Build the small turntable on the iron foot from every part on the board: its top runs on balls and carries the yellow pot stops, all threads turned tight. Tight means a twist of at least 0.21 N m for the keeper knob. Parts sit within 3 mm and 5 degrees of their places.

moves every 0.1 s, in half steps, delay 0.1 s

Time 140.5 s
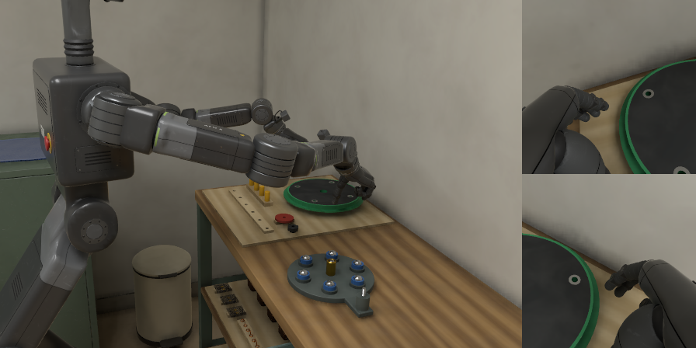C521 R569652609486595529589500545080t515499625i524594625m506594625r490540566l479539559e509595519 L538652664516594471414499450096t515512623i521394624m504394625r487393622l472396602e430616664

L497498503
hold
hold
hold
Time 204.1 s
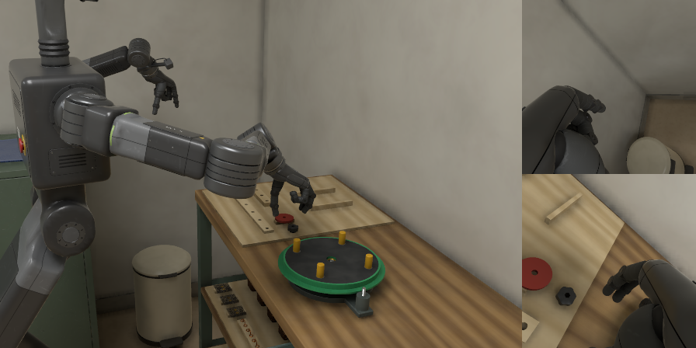C521 R524646572500600499590500543062t515508624i524585625m507585625r490540566l478539560e492587483 L424614706500600500451500413072t515512623i516394624m506456574r490460566l479461559e337592689

R493516580503460500500
R495514571502460501500
R494512560500460500500e511498543
R496508549501460498500e509494533
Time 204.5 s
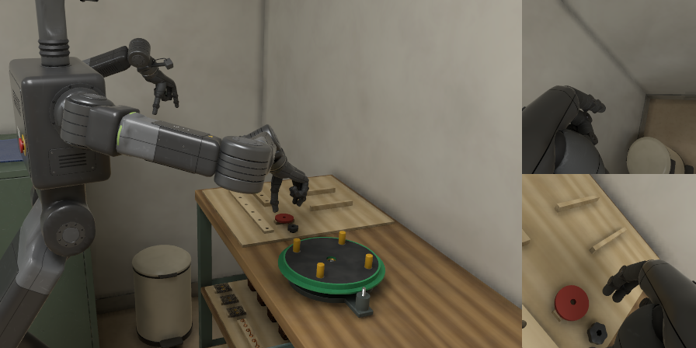C521 R523650588500600500574500567062t515508624i524585625m507585625r490540566l478539560e496589494 L424614706500600500451500413072t515512623i516394624m506456574r490460566l479461559e337592689

R497506539501460498500
R498504524503470500500
R500500510502484501500
hold
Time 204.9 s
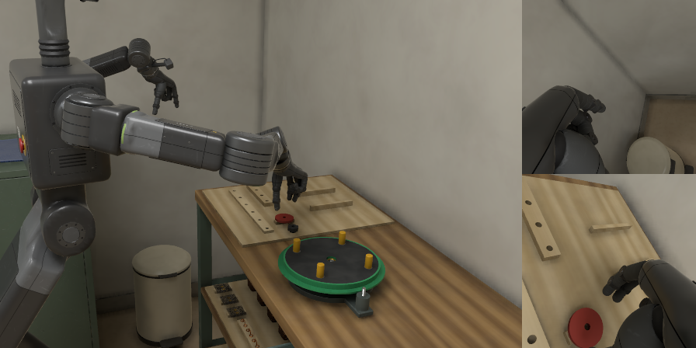C521 R522652597500600500555500584062t515508624i524585625m507585625r490540566l478539560e497588500 L424615706500600500451500413072t515512623i516394624m506456574r490460566l479461559e337592689

hold
hold
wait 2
R497498495
hold
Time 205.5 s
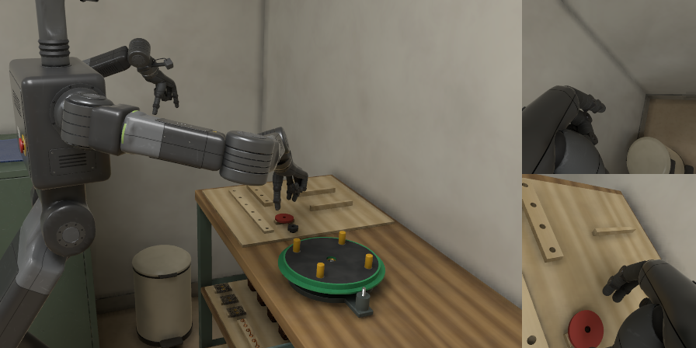C521 R522652597500600500553500585062t515508624i524585625m507585625r490540566l478539560e497588500 L424614706500600500451500413072t515512623i516394624m506456574r490460566l479461559e337592689

hold
hold
R501514496
R502530494
R502542491
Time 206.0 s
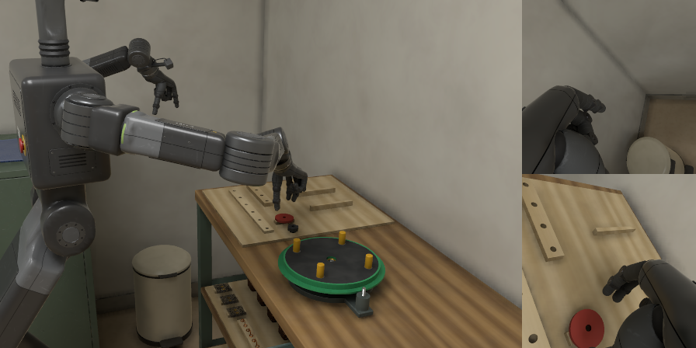C521 R522652597500600500553500585062t515508624i524585625m507585625r490540566l478539560e497588500 L424614706500600500451500413072t515512623i516394624m506456574r490460566l479461559e337592689

R502542494t500503500i500497500m500497500
R501538496t500508500i500492500m500492500
R500528497t500512500i500489500m500489500
R500514497t500504500i500498500m500498500l501500499
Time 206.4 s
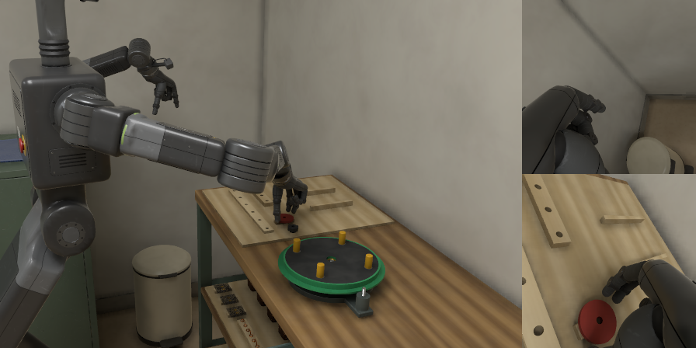C521 R523661596500600500553500585056t515511625i524582625m507582625r490540566l478539560e497592500 L424614706500600500451500413072t515512623i516394624m506456574r490460566l479461559e337592689

Rt500499500i500499500m500499500l501500500
Rt500502500i499498500m499499500
Rt501508499i499494499m500496500r500500498l500501498
Rt501514498i499492499m500493499r500500497l500500497
Rt501514498m500493499l501500497
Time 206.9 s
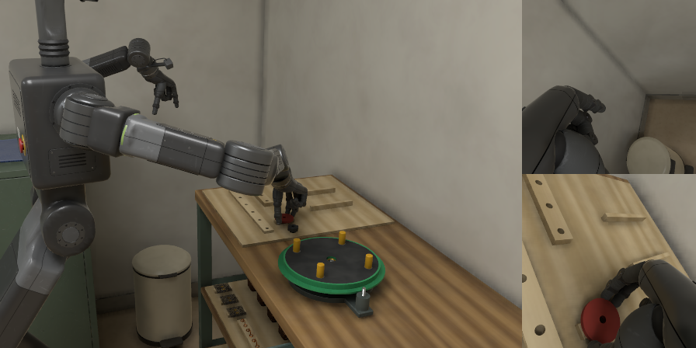C521 R523662596500600501553499585047t515516625i524577625m506577625r490540566l479539559e496593500 L424614706500600500451500413072t515512623i516394624m506456574r490460566l479461559e337592689

Rt501514498i499491499m500492499r500500497l501500497
R498494496i499490499r500500497
R498476496l500500498
R500450490r500500497l500500498
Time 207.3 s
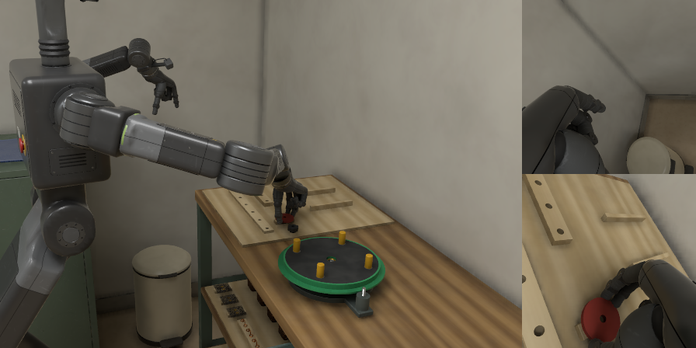C521 R523662596500600500553500585044t515517624i524577626m507576625r490540562l479539555e496593500 L424615706500600500451500413072t515512623i516394624m506456574r490460566l479461559e337592689

R503426484
R511420465500504500500r500501497l500501498
R520426438500514500500
R530446413500520500500
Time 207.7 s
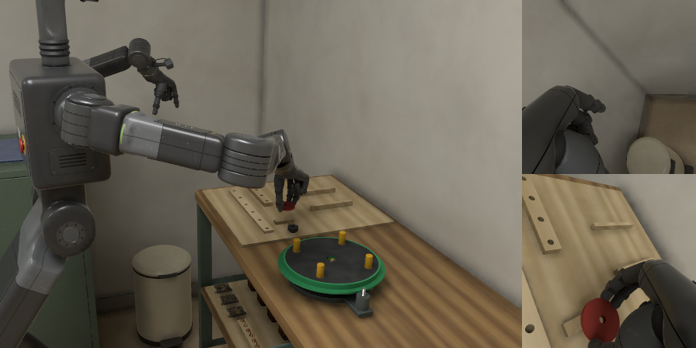C521 R524650593500600500554500584044t515517624i524576626m507575625r490540559l479540553e497587496 L424614706500600500451500413072t515512623i516394624m506456574r490460566l479461559e337592689

R535468399500524500500r500501498l500501499
R537486393500524500500
R537494390500524500500
R535498392500522500500r499501499l500501499
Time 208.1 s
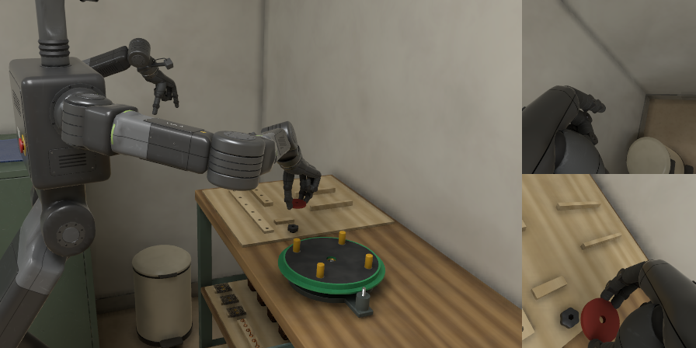C521 R530643574500600500566500575044t515517624i524576626m507575625r490542556l478541552e492583481 L424614706500600500451500413072t515512623i516394624m506456574r490460566l479461559e337592689

R537500390499522502500e463488435
R537500393499522502500e462486440
R538500391500524500500e461488444
R537502393500524500500e461490450
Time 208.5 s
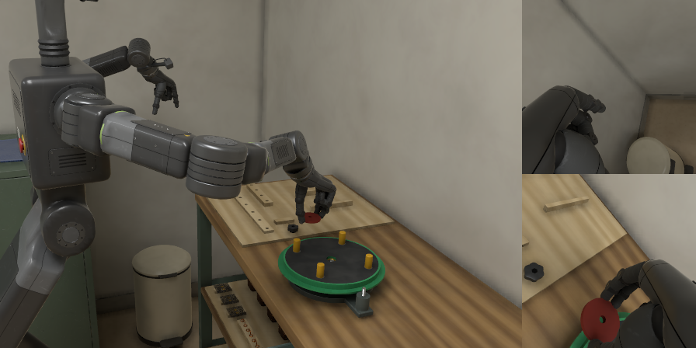C521 R537643552500600500577500564044t515517624i524576626m507575625r490542556l478542551e484581467 L424614706500600500451500413072t515512623i516394624m506456574r490460566l479461559e337592689

R537502393500524500500
R538502391498524499500
R537504390498524499500
R537504393500522500500
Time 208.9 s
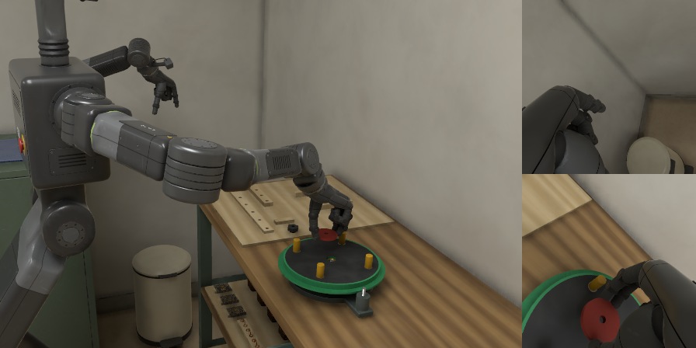C521 R545643531500600500587500550044t515517624i524576626m507575625r490542556l478542551e476579457 L424614705500600500451500413072t515512623i516394624m506456574r490460566l479461559e337592689

R537504393500522500500
R537504396500524500500
R537502396500524500500
R535502402498524499500
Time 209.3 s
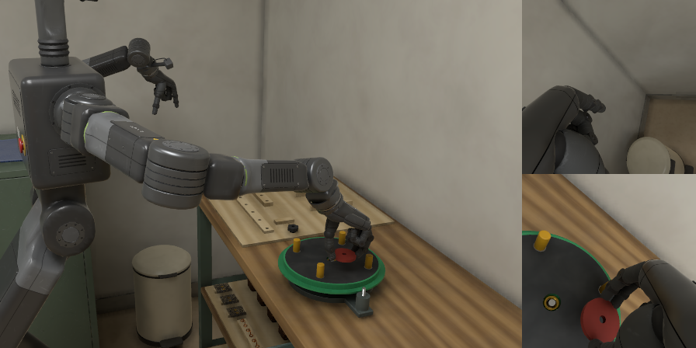C521 R552644509500600500594500535044t515517624i524576626m507575625r490542556l478542551e470579452 L424614705500600500451500413072t515512623i516394624m506456574r490460566l479461559e337592689

R531504409498524499500
R524504427500524500500
R519500446500524500500
R512498466500518500500
